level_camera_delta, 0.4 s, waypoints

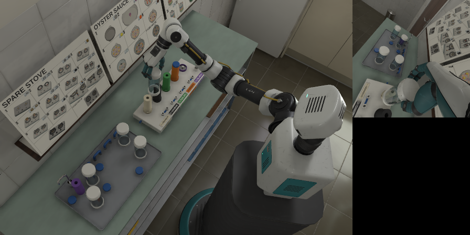R -11 1150 911, 0 100 0, -74 0 -68, 50, tips 14 13 124, 24 78 125, 6 79 125, -10 43 56, -22 41 51. Base. Camera 1485, 6 86 51, 100 -8 0

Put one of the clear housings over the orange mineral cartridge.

R501499498500500500485t501522496i499489498m500489497r500500500l501499501 B494420453
